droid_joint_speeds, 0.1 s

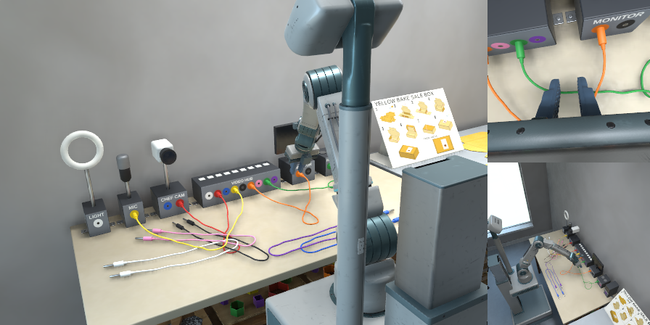R joints 5 29 -18 101 35 28 -42, 649 -166 107, 48 -3 -88, -7 -100 0, 22. Torso joints 420. Base. Camera -633 593 703, 86 -37 -35, -41 -91 -6

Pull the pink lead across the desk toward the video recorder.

[-1.05, -0.37, -0.65, 0.59, -0.57, -0.06, 1.25, 0.80, 0.000, 0.000, 0.000, 0.00]
